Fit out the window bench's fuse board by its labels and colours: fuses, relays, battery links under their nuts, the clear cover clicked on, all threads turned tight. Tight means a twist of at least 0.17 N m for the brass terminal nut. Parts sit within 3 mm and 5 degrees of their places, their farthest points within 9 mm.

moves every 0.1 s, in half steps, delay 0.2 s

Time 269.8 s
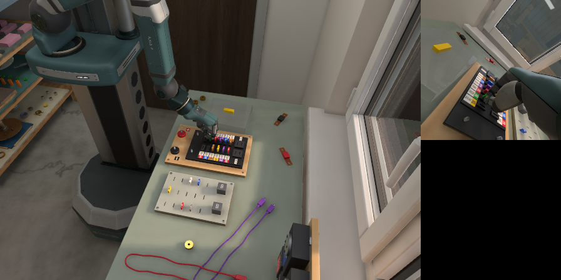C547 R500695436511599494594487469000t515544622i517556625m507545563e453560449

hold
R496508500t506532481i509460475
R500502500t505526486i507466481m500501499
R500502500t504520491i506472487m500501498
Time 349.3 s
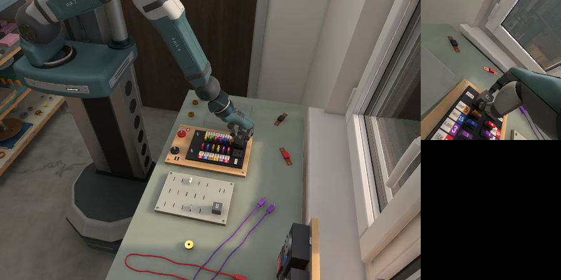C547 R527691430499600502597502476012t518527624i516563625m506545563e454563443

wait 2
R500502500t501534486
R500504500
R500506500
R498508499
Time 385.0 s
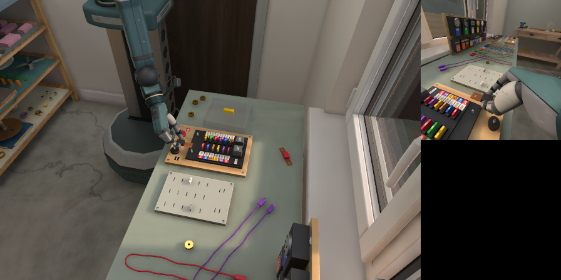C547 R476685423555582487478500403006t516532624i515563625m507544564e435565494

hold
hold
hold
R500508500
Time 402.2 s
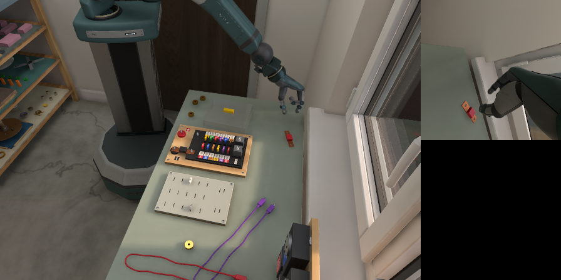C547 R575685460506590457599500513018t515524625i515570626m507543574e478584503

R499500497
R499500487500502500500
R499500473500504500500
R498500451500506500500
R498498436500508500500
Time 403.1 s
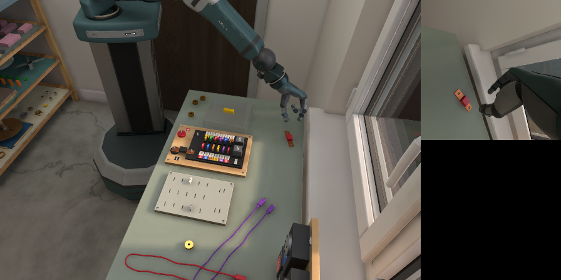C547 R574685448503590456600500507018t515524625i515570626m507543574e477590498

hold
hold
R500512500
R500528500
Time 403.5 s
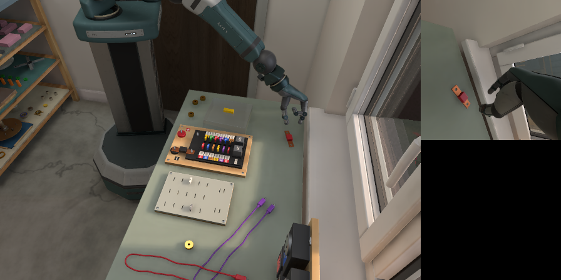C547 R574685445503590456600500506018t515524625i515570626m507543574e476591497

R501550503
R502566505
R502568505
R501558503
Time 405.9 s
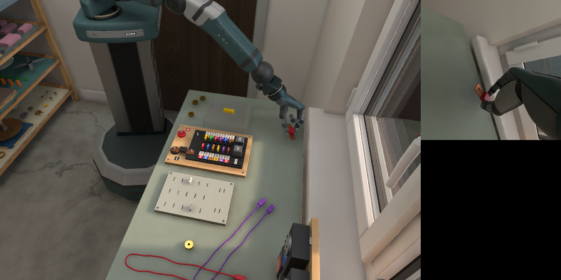C547 R574693447504590456600499507006t515532624i516561626m507544569e477599497

R458484591501490503500i502487495m500500497
R455500598502488501500
R457500599500488500500m500500497
R456500601500488500500
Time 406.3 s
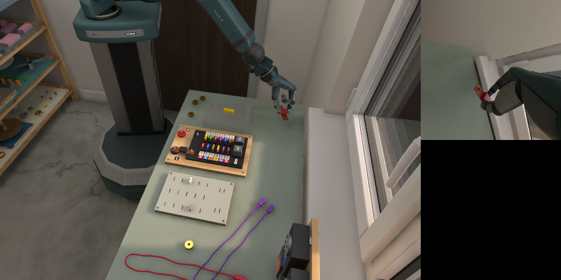C547 R567685463506589456599500514006t515531624i516561626m507544566e476578503

R456502601501486503500
R457502599501486503500m500501499
R458500600502486501500
R460500596500486500500
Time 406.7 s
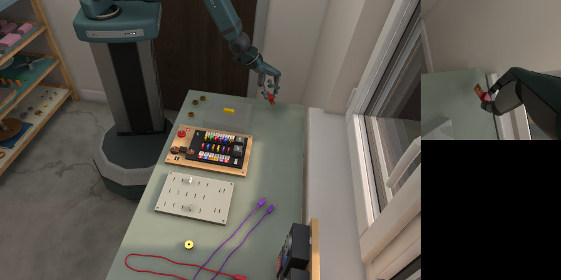C547 R558686484511589456597500524006t515531624i516561625m507544563e475567511

R461500588500486500500
R471500566502490501500
R483500543502494501500
R493500521
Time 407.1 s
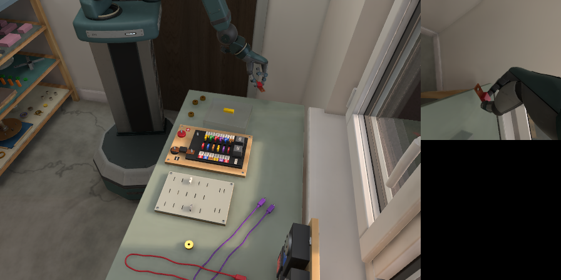C547 R550685503516589458594499533006t515531624i516561625m507545563e474560520

R499500508500498500500
hold
hold
B500500499
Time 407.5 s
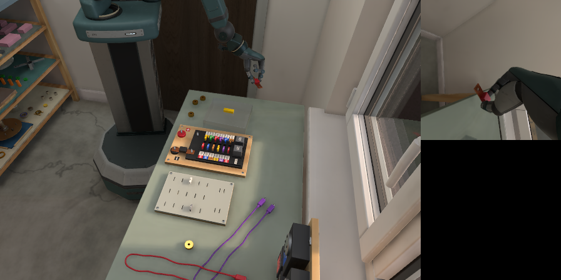C547 R548686507516589458594499535006t515531624i516561625m507545563e474559523

B500500490
B500500473
R499500497 B500500454
B500500442
R498500499 B500500438
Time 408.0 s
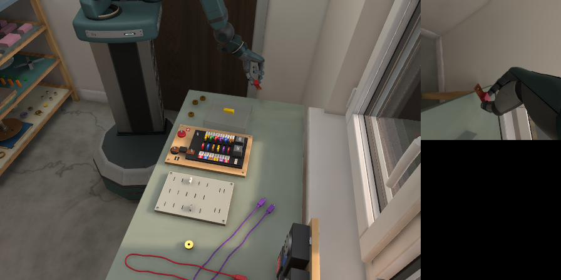C547 R547686503515589458595500532006t515531624i516561625m507545563e473559520

B500500441
B500500451
B500500467
B500500486
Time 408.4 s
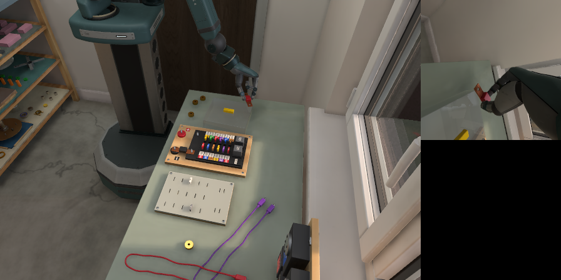C547 R536686477507589456599500515006t515531624i516561625m507545563e466559508

R501498503 B503500498
B507500502
B513500502
B519500501
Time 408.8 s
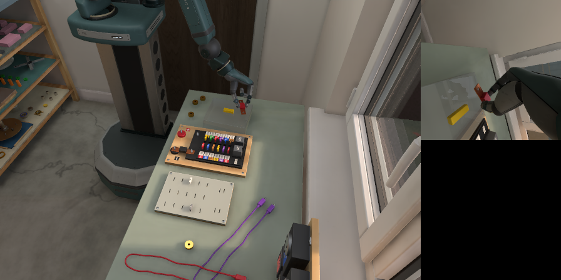C547 R531686469504589456600500509006t515531624i516561625m507545563e464559504

B524500500
B529500500
B534500500
B540500500
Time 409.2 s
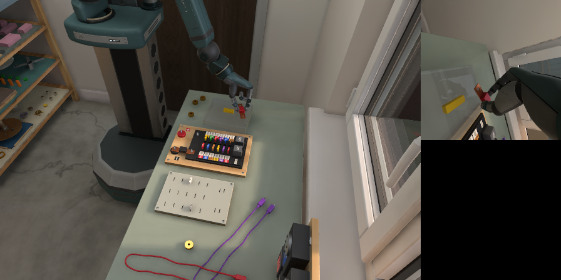C547 R530686462505589456600500509006t515531624i516561625m507545563e462559497

B544500500
B548500500
R500500500 B552500501
B556500501
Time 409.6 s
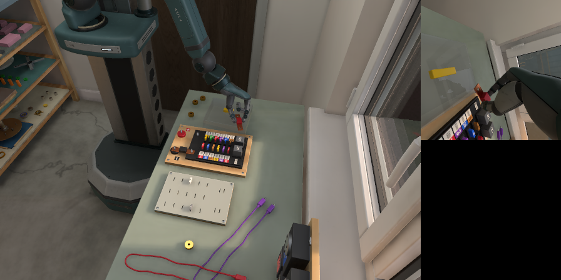C547 R526686446505589456600500509006t515531624i516561625m507545563e458559481

B560500500
B563500500
B566500500
B569500501
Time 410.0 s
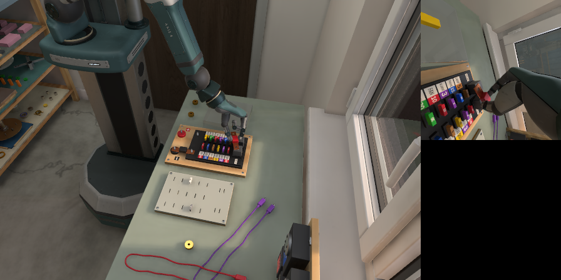C547 R521686423505589456600500509006t515531624i516561625m507545563e453559457

B571500501
B572500501
B573500500
B574500500
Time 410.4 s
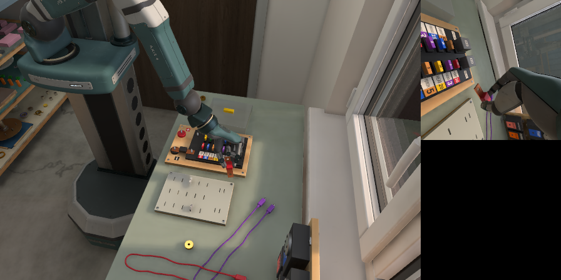C547 R515686394505590456600500510006t515531624i516561625m507545563e447559429

B575500500
B576500500
B576500501
B574500501
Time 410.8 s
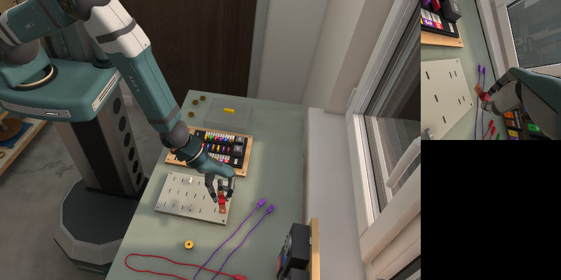C547 R508686363505590456600500510006t515531624i516561625m507545563e440559398

B573500501
B572500500
B570500500
B568500500
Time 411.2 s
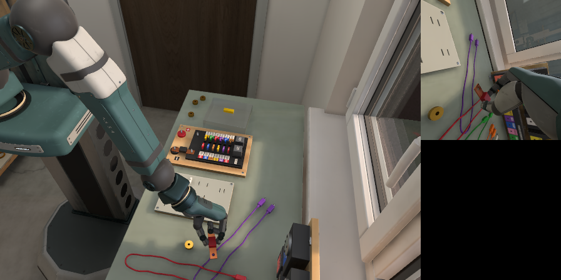C547 R502686332505589456600500510006t515531624i516561625m507545563e434559366

B565500501
B562500500
B559500500
B556500500
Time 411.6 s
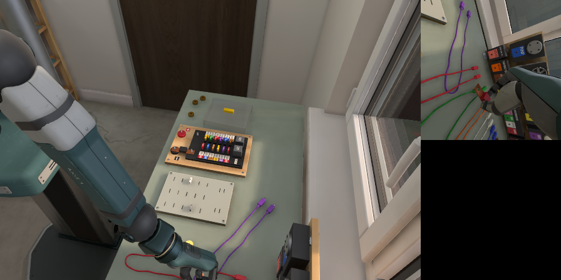C547 R496686303505590456599500510006t515531624i516561625m507545563e427559338

B552500501
B547500500
B543500500
B538500500
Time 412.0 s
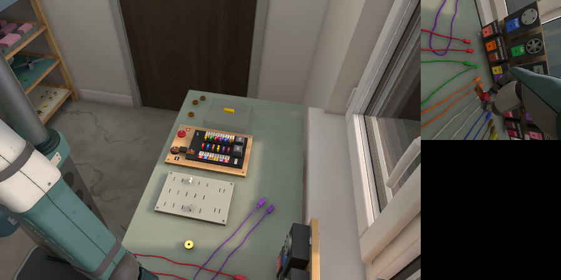C547 R490686280505590456599499510006t515531624i516561625m507545563e422559314

B533500501
B528500500
B523500500
B518500500
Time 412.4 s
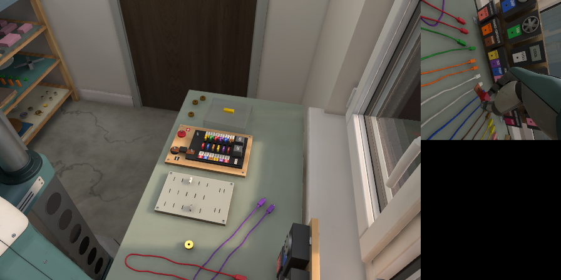C547 R487686262505590456599499510006t515531624i516561625m507545563e418559295

B512500500
B507500500
B502500502
B500500508
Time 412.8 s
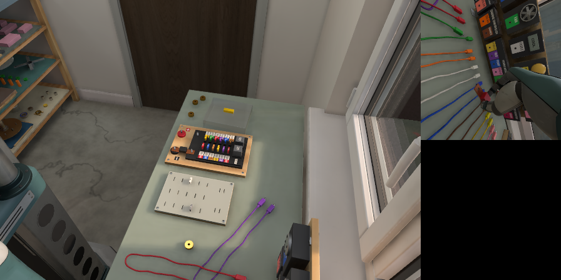C547 R485686255505590456599499510006t515531624i516561625m507545563e417559290

B499500518
B500500529
B500500539
R499500502 B500500548
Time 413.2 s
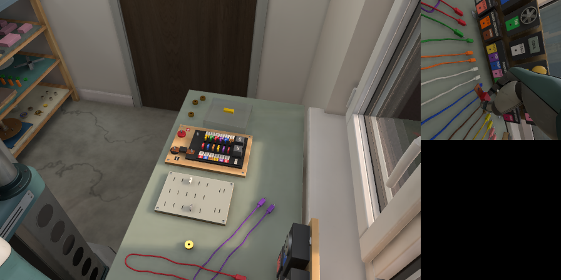C547 R487686258506590456599499513006t515531624i516561625m507545563e418559291

R501500503t502514496 B500500556
B500500563
R500498500 B500500569
B500500574
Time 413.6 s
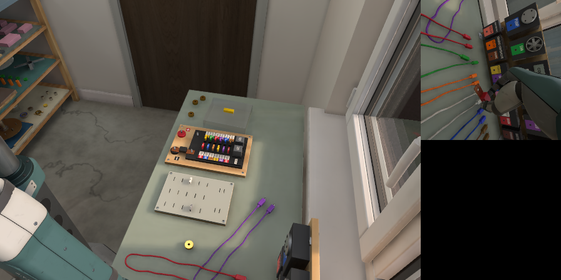C547 R496686278512590457597499526006t515531624i516561625m507545563e424559300

R499498502 B500500578
B500500580
B500500581
B500500582
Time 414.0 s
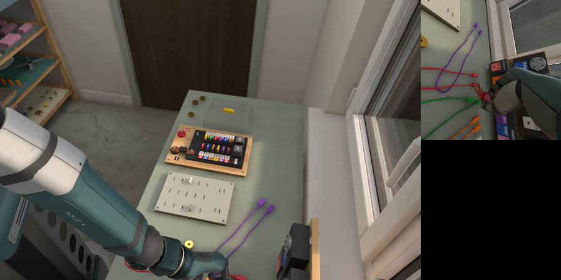C547 R505686310521590461589499547006t516531624i516561625m507545563e429559316

B500500580
B500500577
B500500572
B500500567
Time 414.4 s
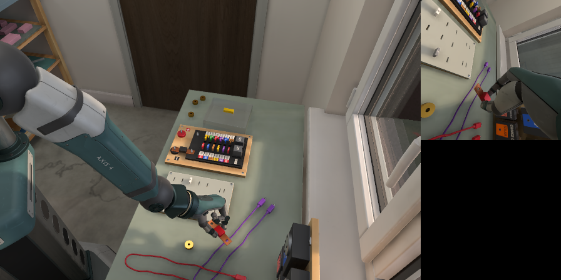C547 R506686352531590468573500569006t516531624i516561625m507545563e431559340

R500500500 B500500560
B500500552
B500500544
B500500535
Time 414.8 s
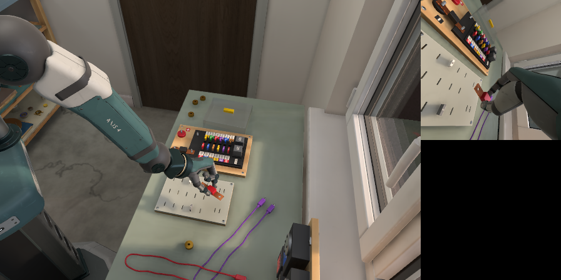C547 R501686379536590474560500580006t516531624i516561625m507545563e430559351

R499500497 B500500525
B500500515
R501498498
hold
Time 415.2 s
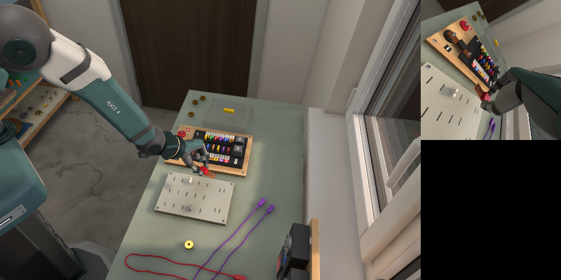C547 R495686394539590478551500586006t516531624i516561625m507545563e428559359

hold
hold
R497500512500498500500
R494500528500494500500
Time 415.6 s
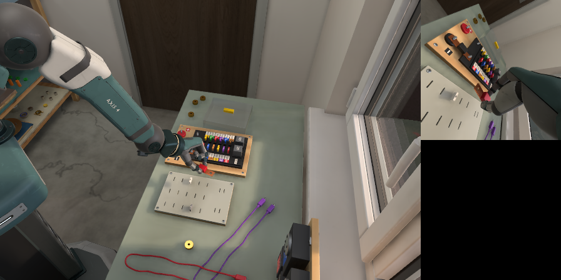C547 R495686396539589478550500587006t516531624i516561625m507545563e427559360

R489498554500490500500
R486498577500486500500
R482500590500484500500
R479500598500484500500
